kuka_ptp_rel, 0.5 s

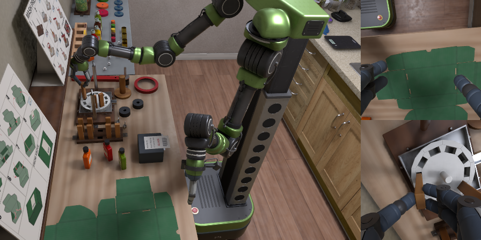R joints -2 39 66 -13 -69 -159, 750 -219 150, -3 0 -100, -95 31 3, 8, tips 0 -14 145, 12 11 147, -12 11 147. L joints 42 10 135 -25 -110 -158, 342 510 263, 0 0 -100, 17 99 0, 90, tips 0 54 145, 12 -53 147, -12 -53 147. Torso joints 687. Base. Camera 550 1103 1170, -17 -70 -69, -98 15 9

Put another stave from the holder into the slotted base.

R: PTP_REL {A1 0.01, A2 -0.10, A3 -1.47, A4 -0.14, A5 1.52, A6 0.38}
R: GRIP(0.0)
L: GRIP(90.1)
